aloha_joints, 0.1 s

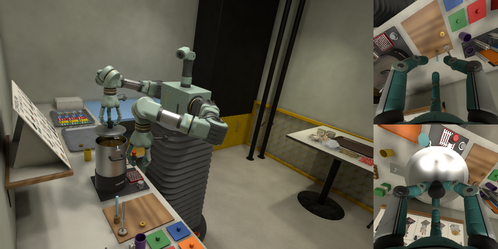R joints 101 16 -79 93 -125 129 139, 475 -23 1125, 0 0 -100, 27 96 0, 30, tips 0 -21 146, 21 12 146, -20 12 147. L joints 97 54 -84 102 -127 125 96, 482 313 1069, 0 0 -100, -1 100 0, 37, tips 0 27 147, 22 -13 147, -23 -14 147. Torso joints 397. Base. Camera 909 1035 1573, -63 -69 -35, -77 63 12
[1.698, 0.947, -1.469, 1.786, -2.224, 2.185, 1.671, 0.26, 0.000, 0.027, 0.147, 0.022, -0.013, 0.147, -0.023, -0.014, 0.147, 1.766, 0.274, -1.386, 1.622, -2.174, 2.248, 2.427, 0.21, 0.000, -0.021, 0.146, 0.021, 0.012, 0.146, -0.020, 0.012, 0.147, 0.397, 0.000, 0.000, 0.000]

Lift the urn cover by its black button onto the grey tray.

[1.700, 0.768, -1.418, 1.815, -2.217, 2.234, 1.858, 0.26, 0.000, 0.027, 0.147, 0.023, -0.013, 0.147, -0.023, -0.014, 0.147, 1.777, 0.480, -1.390, 1.772, -2.145, 2.260, 2.368, 0.10, 0.000, -0.005, 0.139, 0.001, 0.001, 0.135, 0.001, -0.001, 0.135, 0.397, 0.000, 0.000, 0.000]
